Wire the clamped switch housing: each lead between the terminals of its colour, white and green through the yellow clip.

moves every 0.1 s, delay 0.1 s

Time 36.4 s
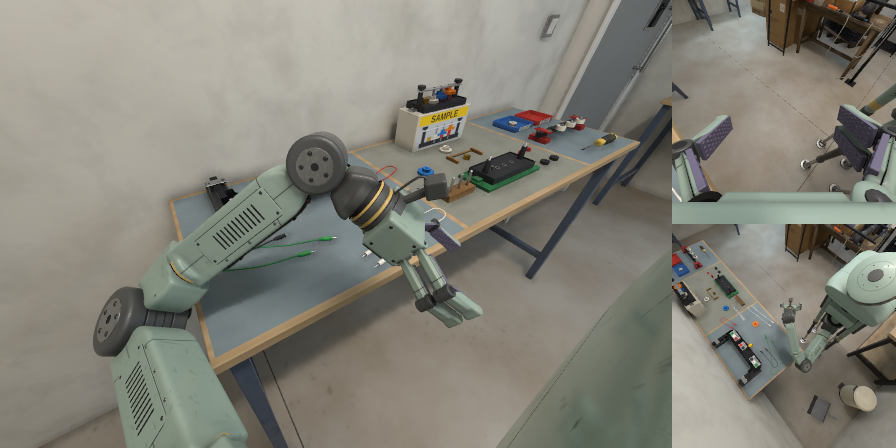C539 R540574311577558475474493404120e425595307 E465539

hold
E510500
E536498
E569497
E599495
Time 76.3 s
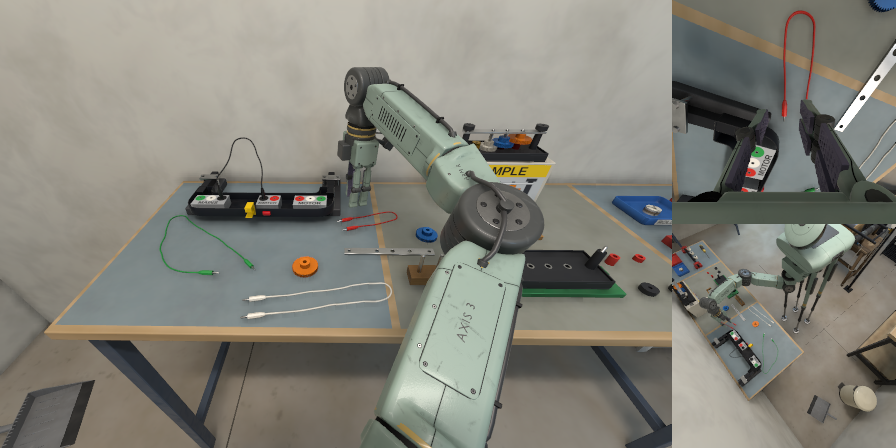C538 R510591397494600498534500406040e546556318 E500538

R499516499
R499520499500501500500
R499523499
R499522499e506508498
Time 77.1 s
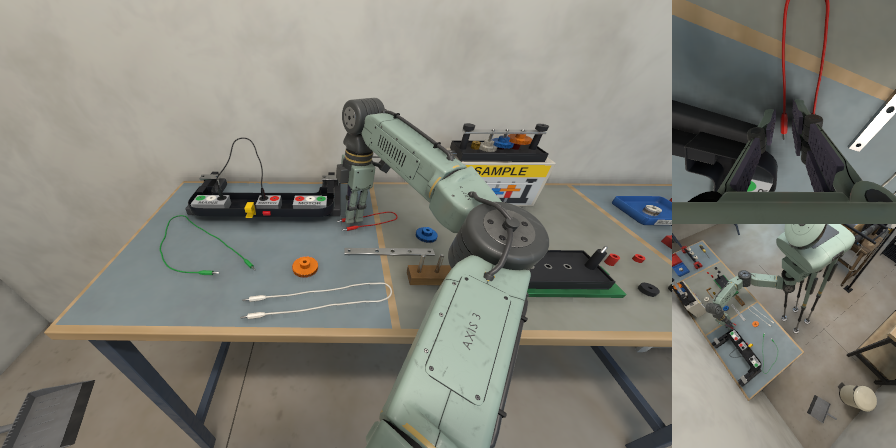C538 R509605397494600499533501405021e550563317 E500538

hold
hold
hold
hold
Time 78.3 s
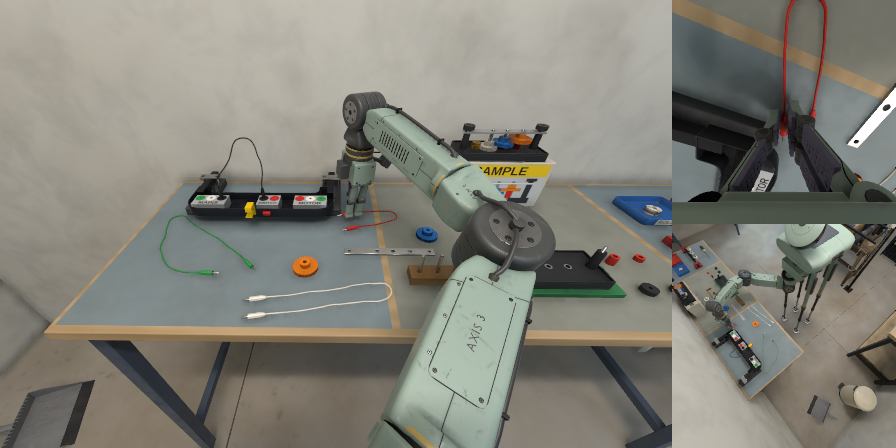C538 R509600397493600504534506406009e551562317 E500538

R500451502528494503500e532488466
R498449501534493503500e536495461
R495449500537493503500e536502459
R492450497539493502500e533509460
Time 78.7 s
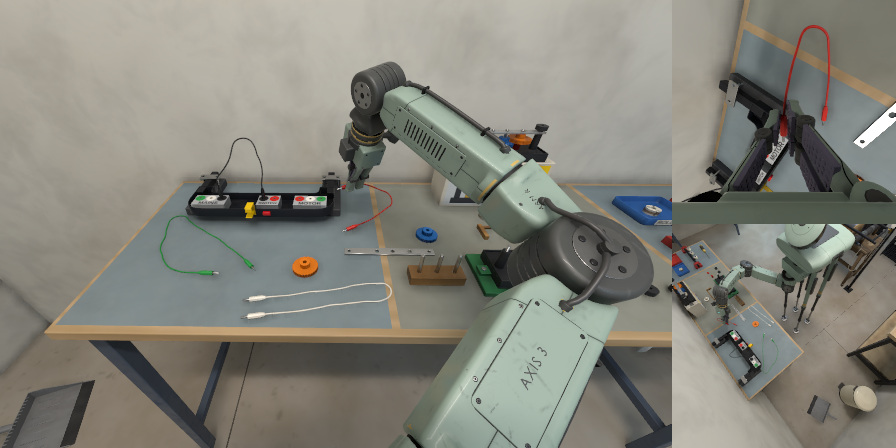C538 R508579397488589545540545421009e563557303 E500538

R489449494539493500500e528511463
R486450491536494499500e521511470
R483449488534495498500e515509477
R479449485528495495500e507499486
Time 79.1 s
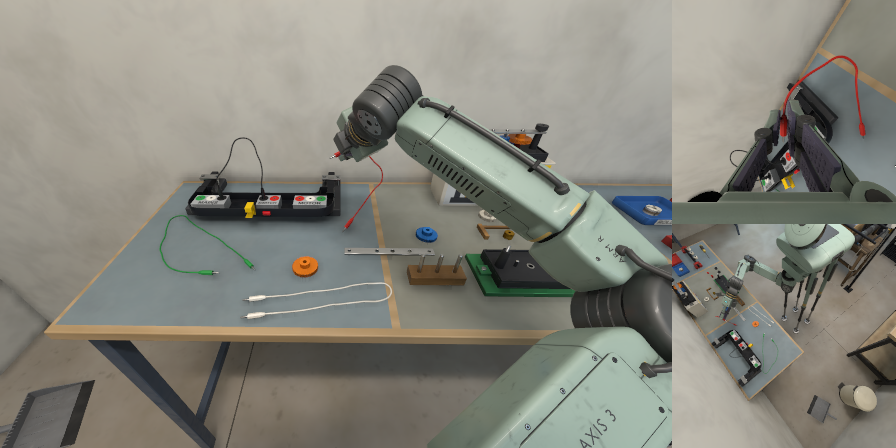C538 R503558394483553583547579459009e575560288 E500538

R475450482521495493500e499487494
R470455478513496490500
R466461474508496489500
R461471470504496488500
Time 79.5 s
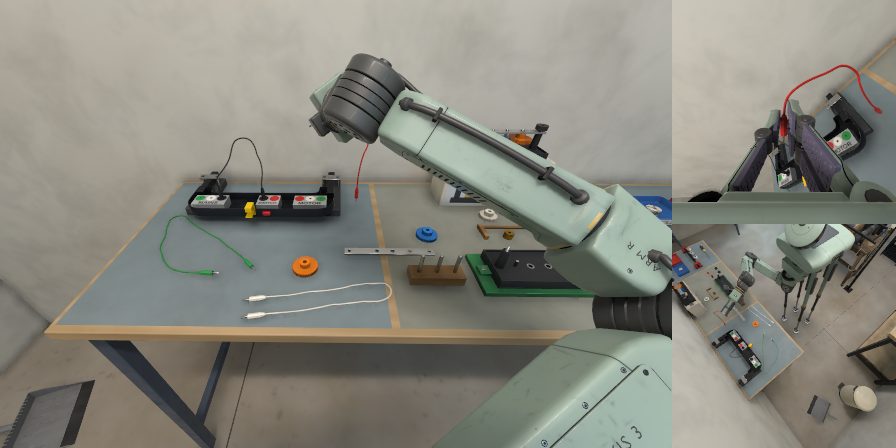C538 R492537386482531593558580485009e575555284 E500538

R457481467502496487500e482476514
R453490464502496488500e478489528
R452497464502496490500e475497536
R456500466502497492500e472496535
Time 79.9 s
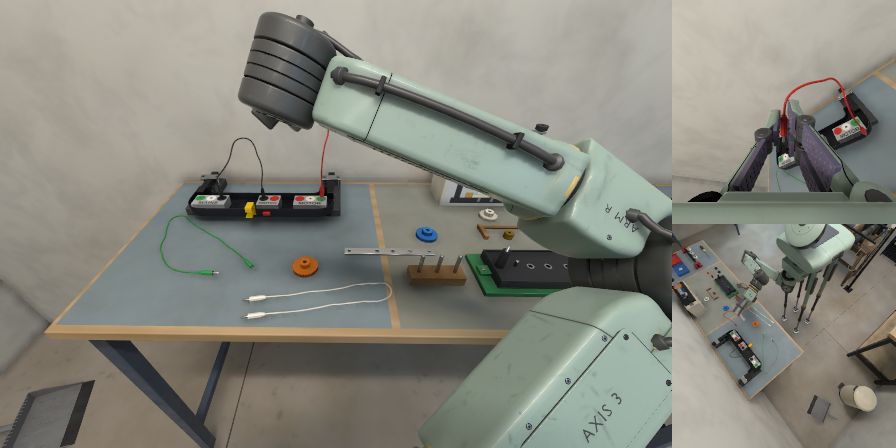C538 R473530371481531593572569492009e568545290 E500538

R462500471501498495500e471497533
R472500478500499497500e475496525
R482501487
R492501494
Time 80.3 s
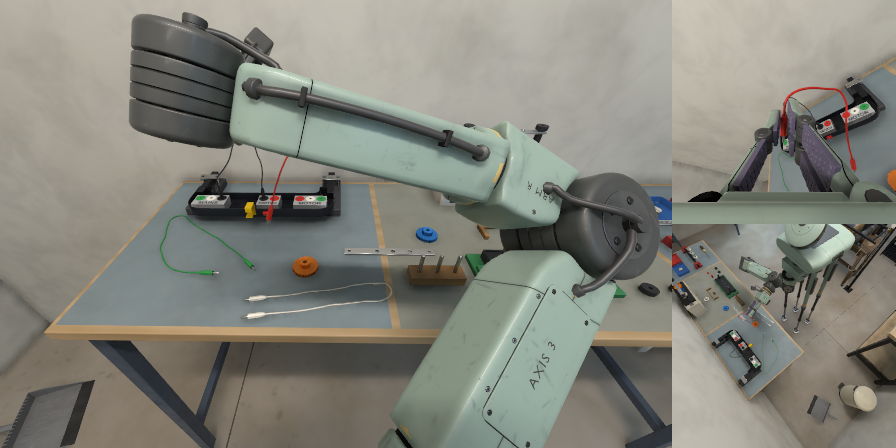C538 R459530360481531593577564495009e557543303 E500538

R497500498
R500500500
hold
hold
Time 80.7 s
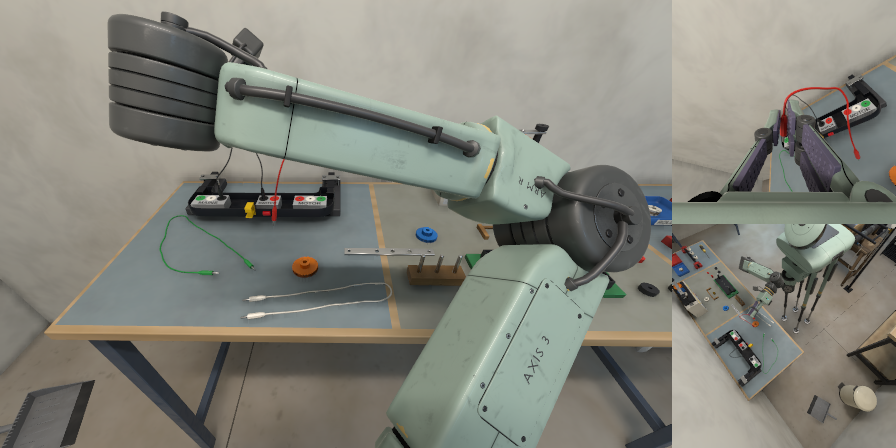C538 R458530359481531593577564495009e555542304 E500538

hold
hold
hold
hold
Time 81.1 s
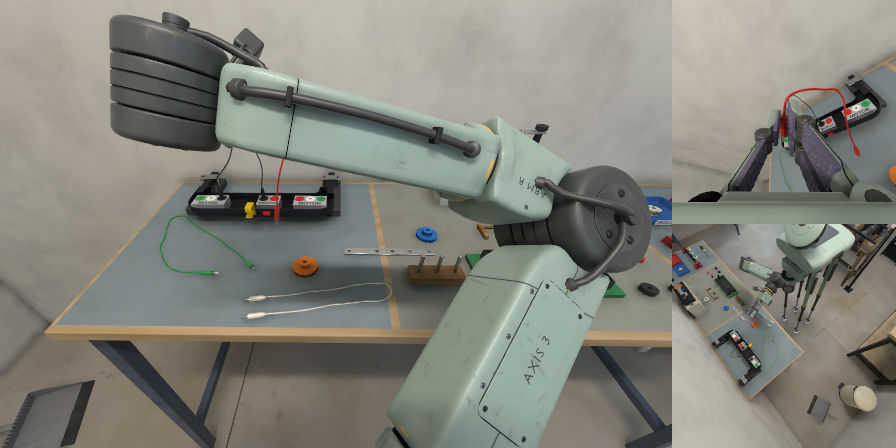C538 R458530359481531593577564495009e555542304 E500538

hold
hold
hold
hold
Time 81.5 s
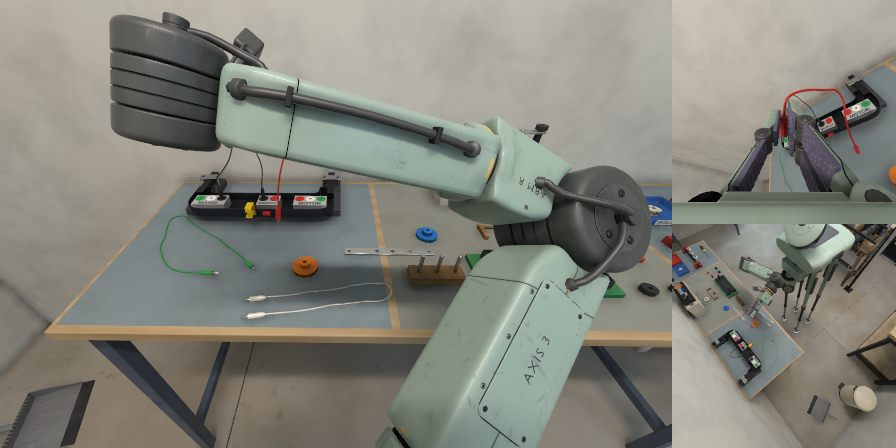C538 R458530359481531593577564495009e555542304 E500538

hold
hold
hold
hold
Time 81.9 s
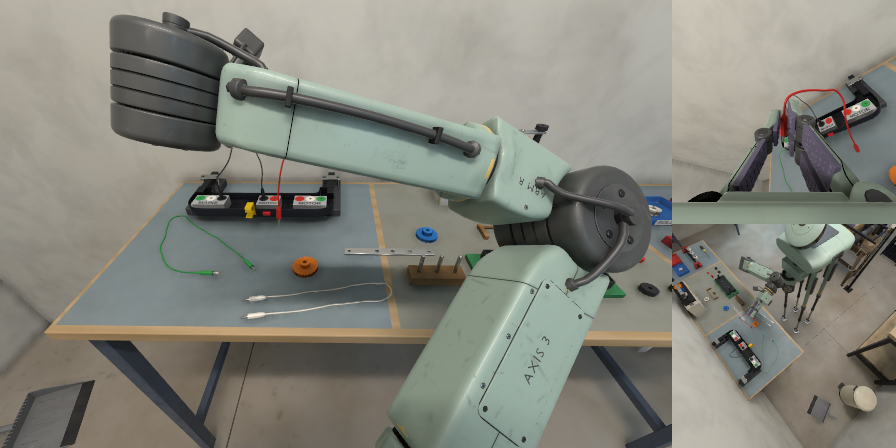C538 R458530359481531593577564495009e555542304 E500538

hold
hold
hold
hold
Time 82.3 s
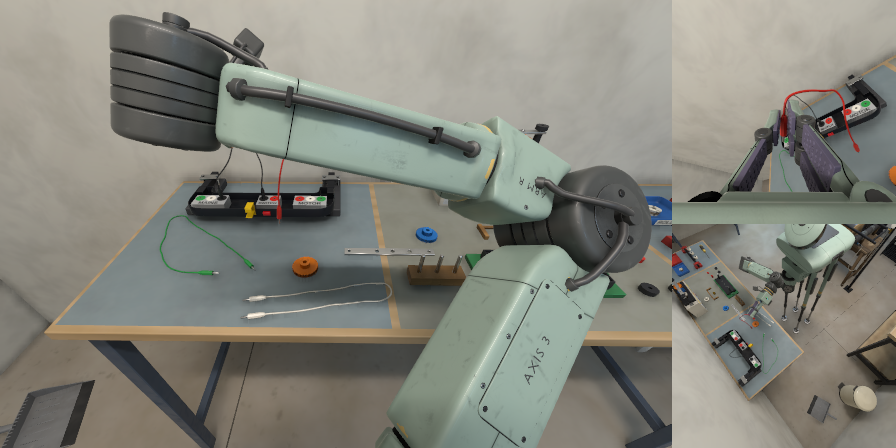C538 R458530359481531593577564495009e555542304 E500538

R500501500
R500507500501501500500
R500514501503502500500
R500526503504503500500
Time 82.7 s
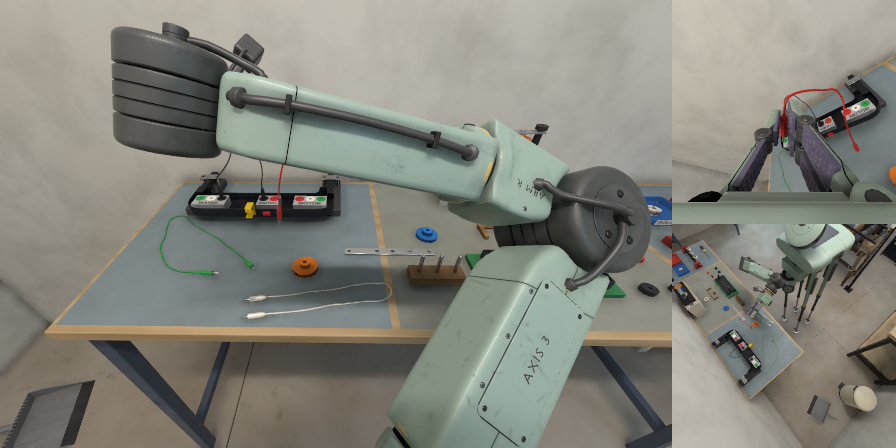C538 R458532359482530594577564495009e555542305 E500538

R501536506505503500500
R502544513507504499500
R503548520508505498500
R503549527509505494500e496517513
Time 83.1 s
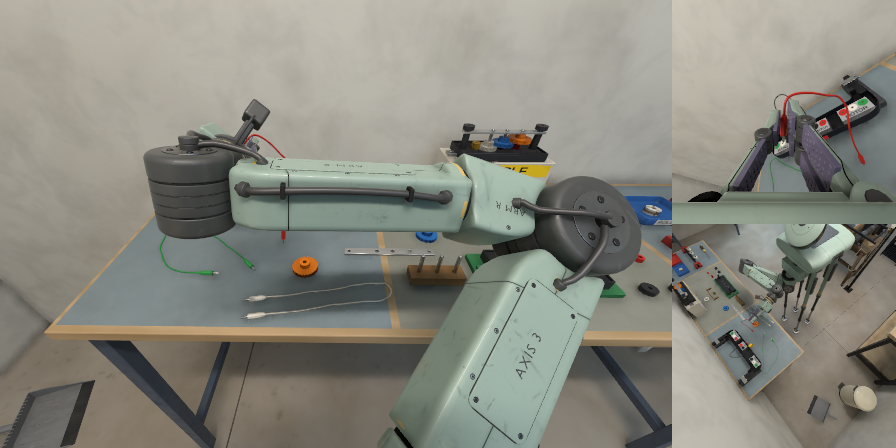C538 R458548363487521597577563496009e556546306 E500538

R504548532509504489500e493522517
R504548535509504484500e490515516
R504546535508503480500
R503541534507502477500
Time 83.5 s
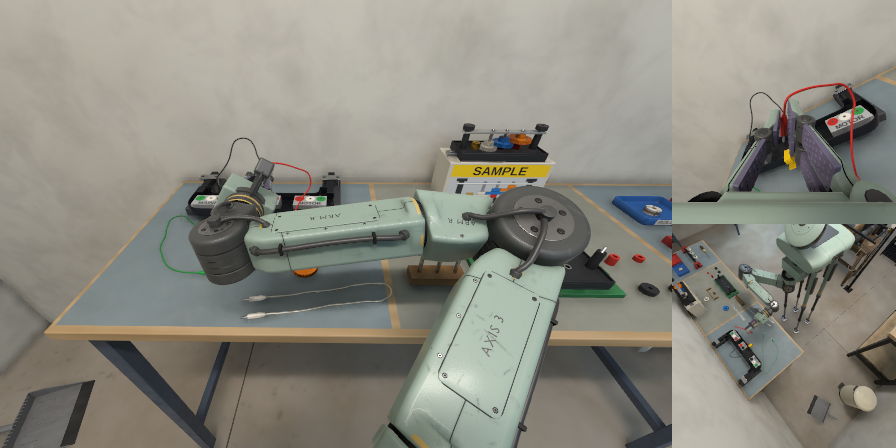C538 R460568377496509600587549499009e553554312 E500538

R501536533505502477500e485506514
R499528531502501478500e487510513
R497520530499501479500e488503510
R495510525498500483500e488495506
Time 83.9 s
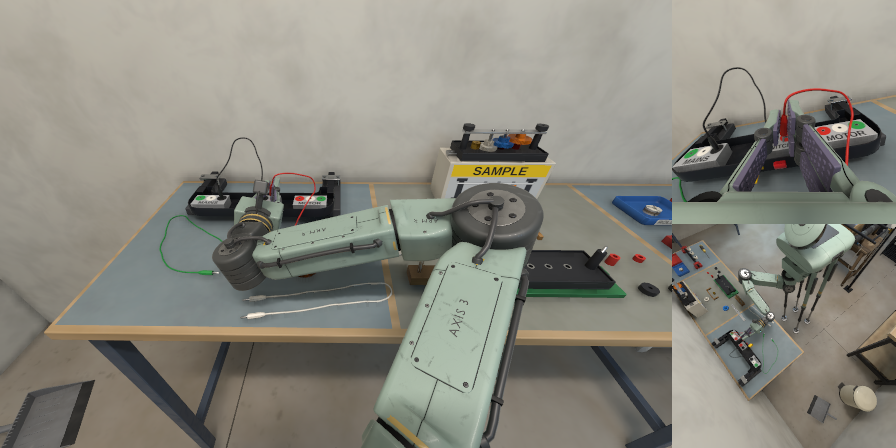C538 R460583390500504600598519499009e547556317 E500538

R494504520498500486500e490499506
R495501514498500490500e495505505
R497500509499500494500e499507504
R499500504e500505502
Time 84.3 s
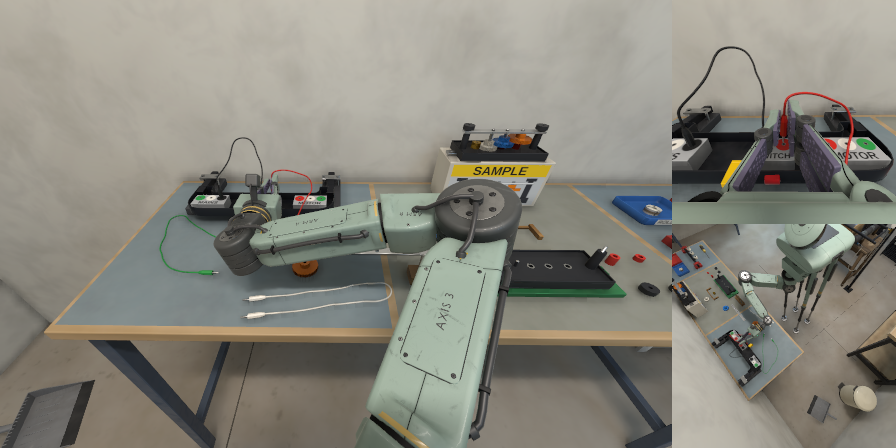C538 R458584398501506600600500499009e543556320 E500538

R500499501500500499500e501502500
R500500500e502499499
Re500499500
hold
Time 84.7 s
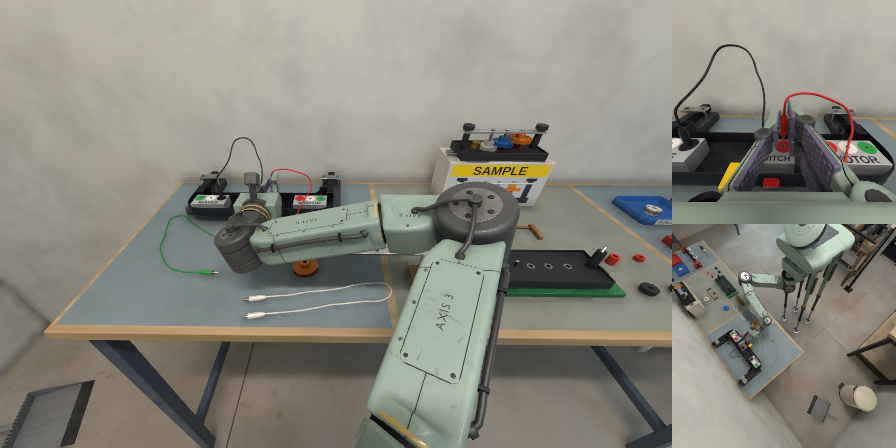C538 R458584399501506600600499499009e543557321 E500538

hold
hold
hold
hold
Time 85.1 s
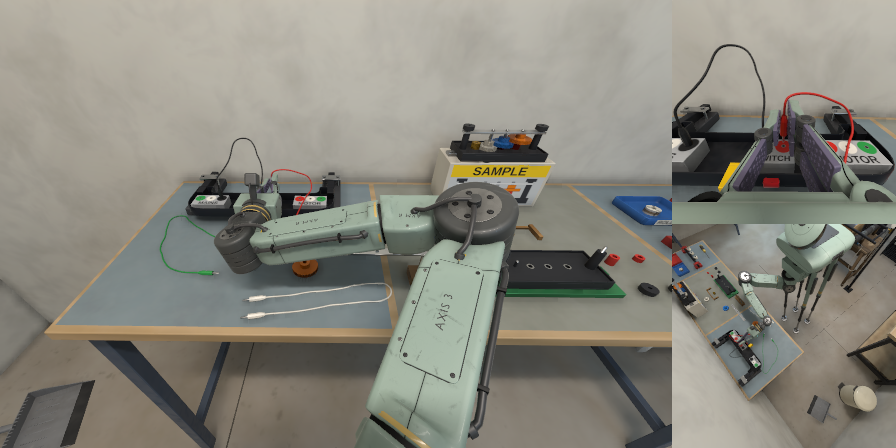C538 R458585399501506600600499499009e543557321 E500538

hold
R500501501
R500503501
R500506500500499499500
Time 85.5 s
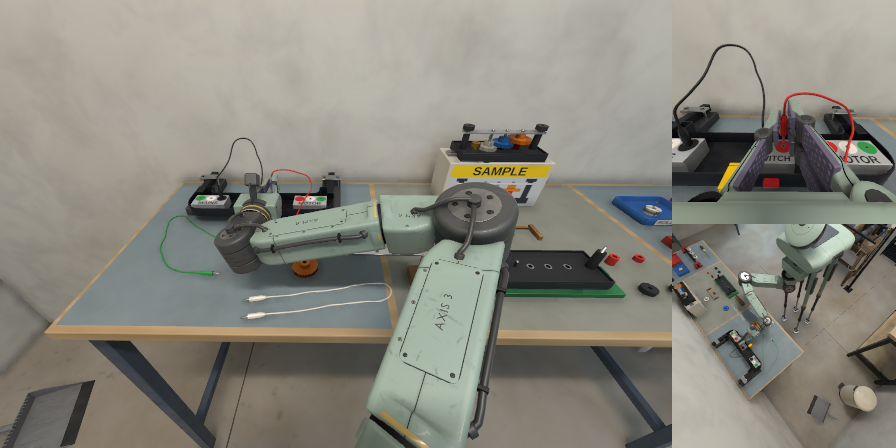C538 R458585399501506600600499499009e543557321 E500538

R500509500
R500513500499500499500
R500515500
R500515500
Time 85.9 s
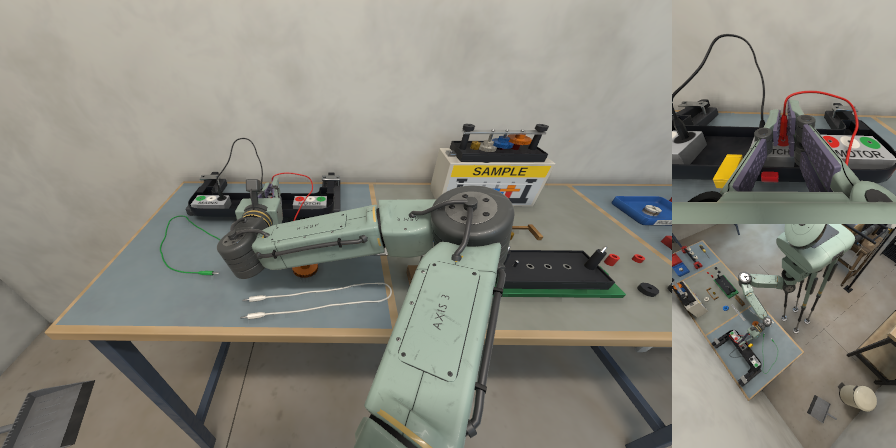C538 R458588399501506600600498499009e543559322 E500538

R500515501
R500512501
R500510501
R500505501
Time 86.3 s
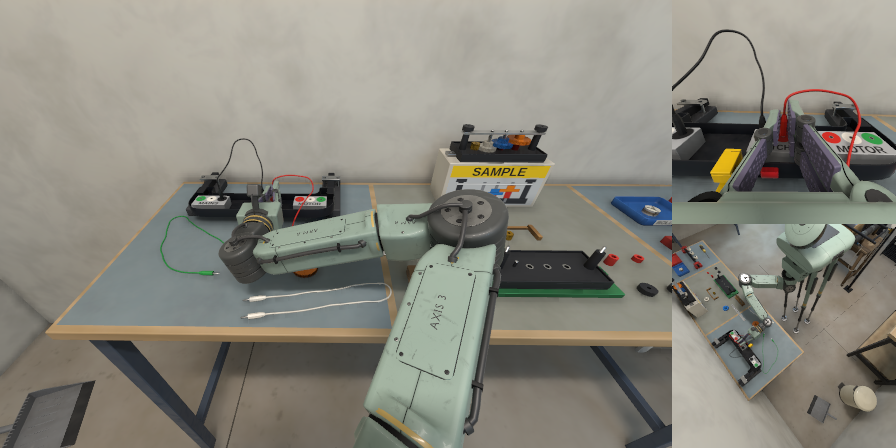C538 R458590399501504600600498499009e542561323 E500538

R500502501
hold
hold
R500504501
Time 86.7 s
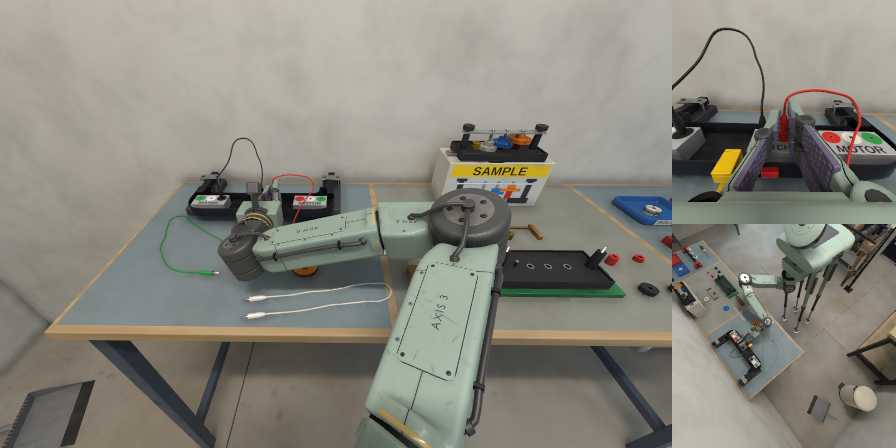C538 R458589399501506600600498499009e543560322 E500538

R500506501
R500510501
R500515501
R500519501
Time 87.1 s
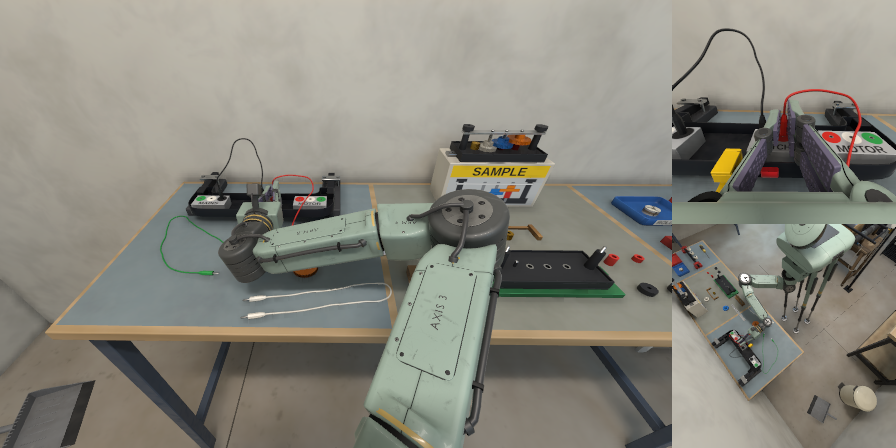C538 R458590399501505600600498499009e542561322 E500538

R500520501
R500516501
R500511501
R500506501
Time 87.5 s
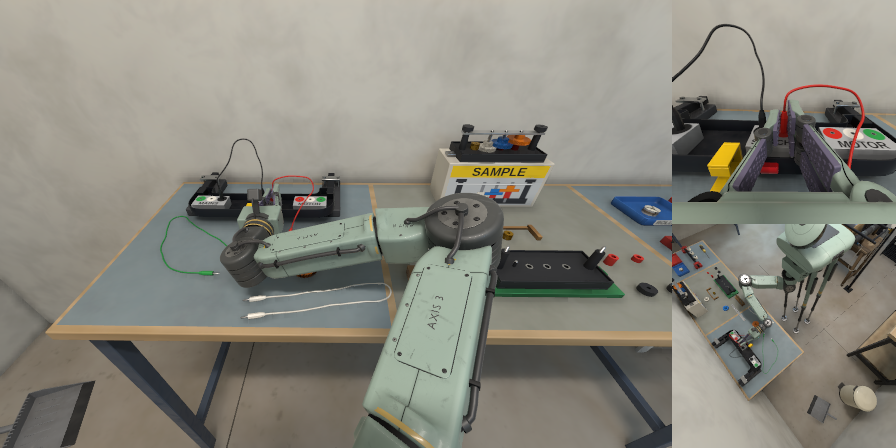C538 R458592399501503600600497499009e542562323 E500538

R500500501
R500497501
R500495500
hold
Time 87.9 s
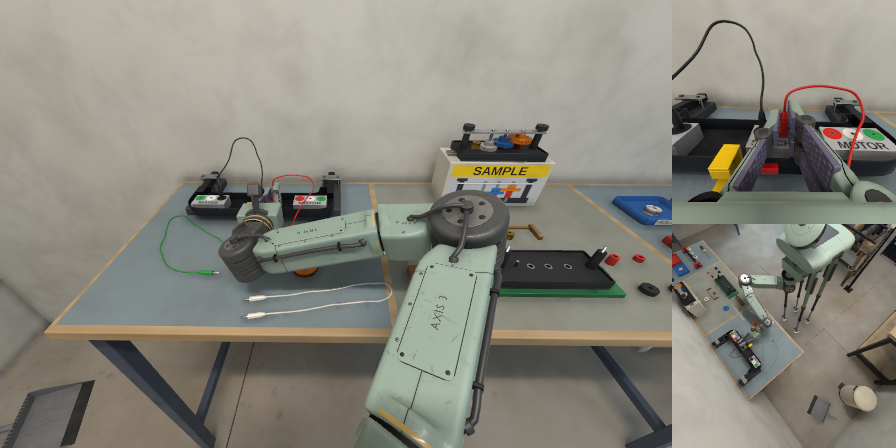C538 R458591399501508600600497499009e543561322 E500538

hold
R500495500501500500510
R500495500501500500506
hold
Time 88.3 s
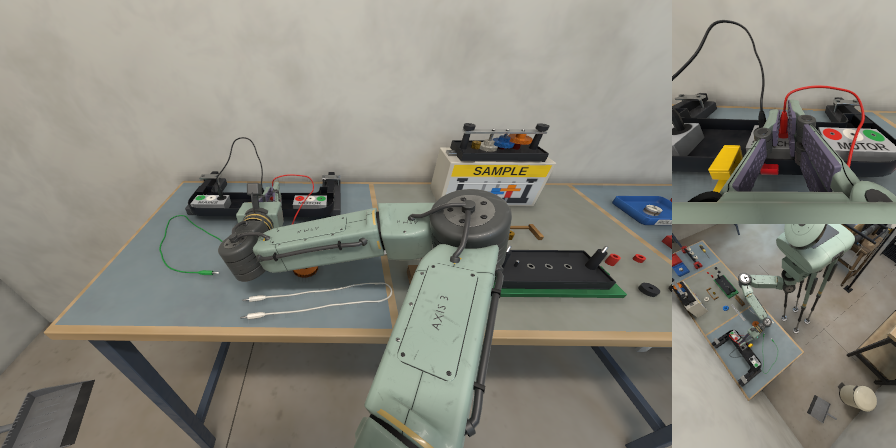C538 R458590399501507600600497499012e543560322 E500538

hold
R500502498
R500501494
R500498490497500501500
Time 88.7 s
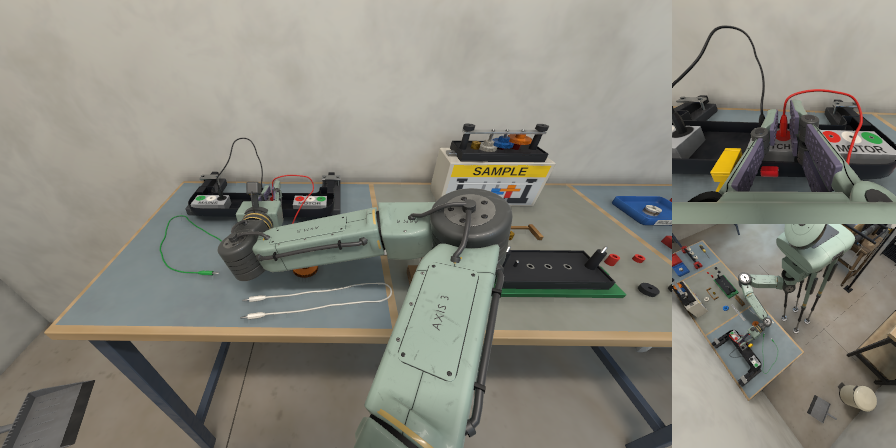C538 R458590398501507600600497499015e543560322 E500538

R500493486491500501500
R501488483483501501500
R501486481475500500500e509486489
R501488482467499500540e509506496
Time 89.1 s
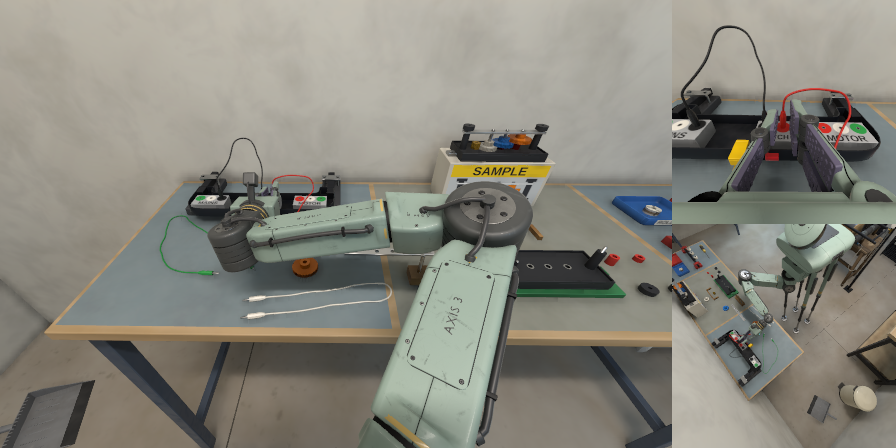C538 R458586392501525597600499499015e545556319 E500538

R504492484460498499540e503513502
R505499484455496498540e494506506
R504505483454494498540e486496508
R504507482457493498540e483491508
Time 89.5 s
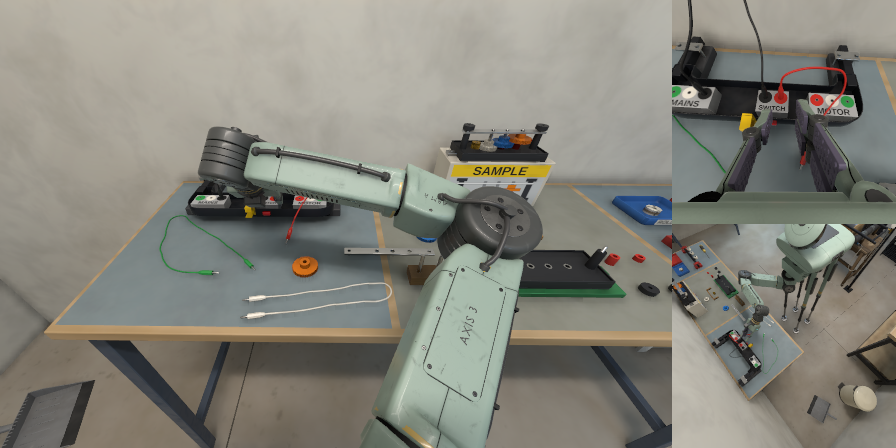C538 R460584385499574567600498505034e546558319 E500538

R504509484463493498500e482496509
R504509487473494498500e485502509
R503508490482495499500e491504506
R503505494491497499500e496503503
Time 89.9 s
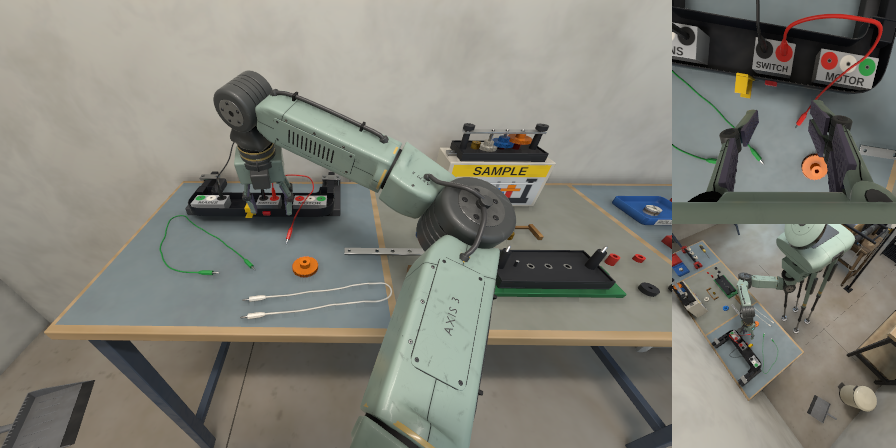C538 R461587379496597526599500515069e540556322 E500538

hold
hold
hold
R502501499501504500460
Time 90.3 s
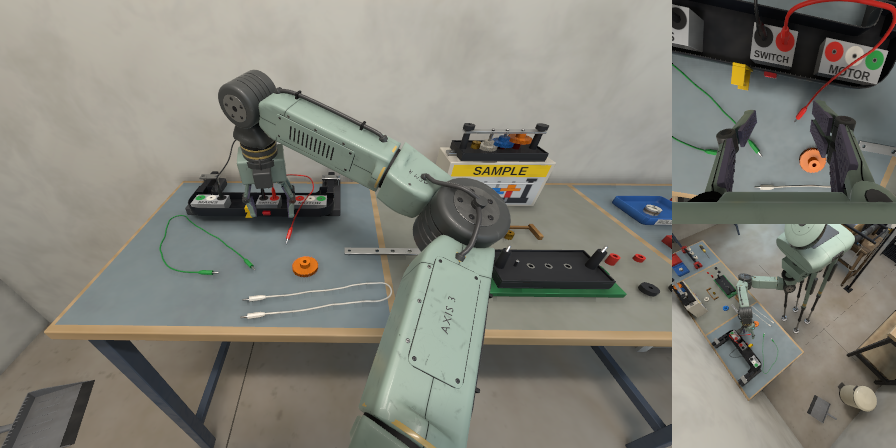C538 R462588378496598520599500517070e539557323 E500538

R505502499502509500460
R509504498504515499460
R511505497506519499460
R512508498507521499461e509494493
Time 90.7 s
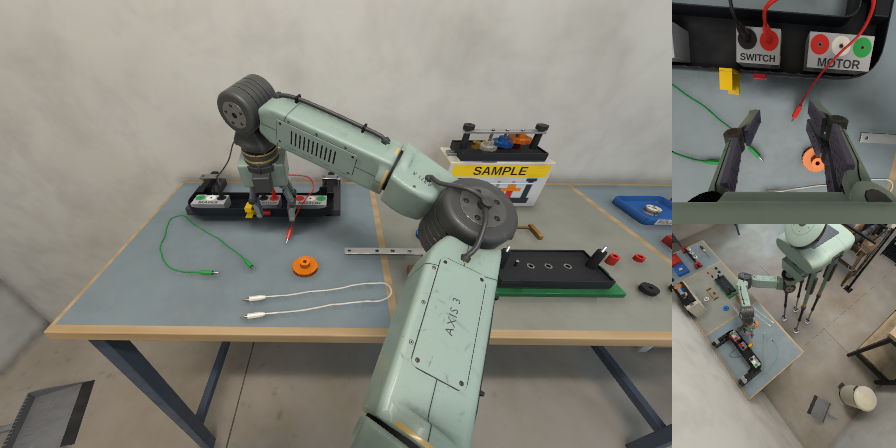C538 R465589377501597525600499501056e540556322 E500538

R513512500506521500500e508495494
R510515502505516500500
R507517504503510500500
R504518505
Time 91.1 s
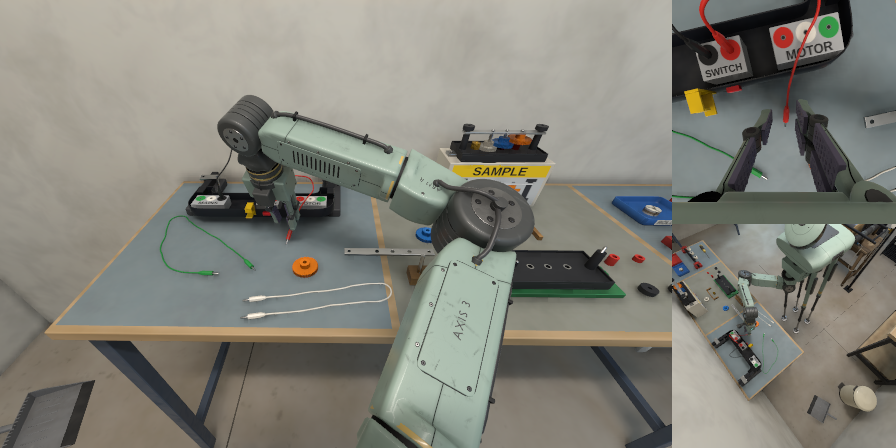C538 R469595377509594532597500475030e544556320 E500538

R502516505500501500500
R501513504
R501510503
R501507502
